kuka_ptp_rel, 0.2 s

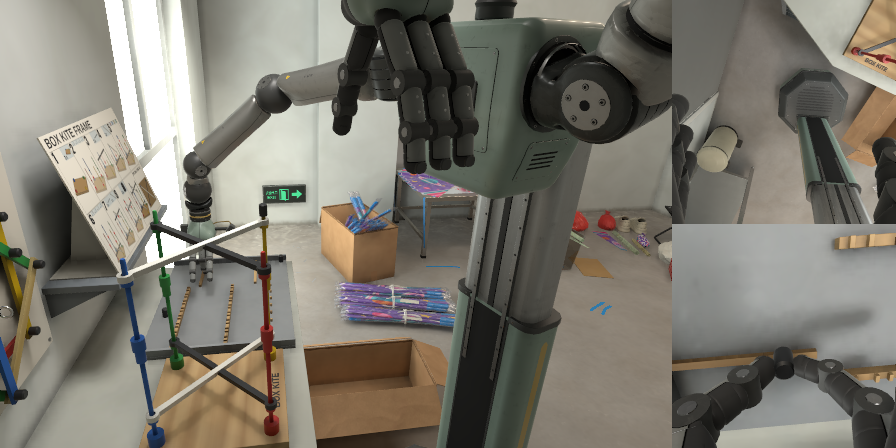R joints 73 63 -122 58 -43 18 23, 451 -614 62, 1 5 -100, 32 94 5, 10, tips 0 -14 144, 23 90 139, 0 13 145, -23 90 140. L joints 163 35 -138 112 -76 52 -122, 441 258 603, 0 0 -100, 0 -100 0, 126, tips 0 76 145, 23 -74 147, 0 -74 147, -23 -74 147. Torso joints 910. Base. Camera 658 570 670, -44 -81 -38, -88 47 2

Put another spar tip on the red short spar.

R: PTP_REL {A1 7.12, A2 5.26, A3 1.49, A4 9.67, A5 -7.02, A6 -5.23, A7 0.20}
R: GRIP(0.0)
R: SET_index({index_x 0.0, index_y -1.0, index_z 0.6})
R: SET_ring({ring_x 0.0, ring_y -1.0, ring_z 0.7})
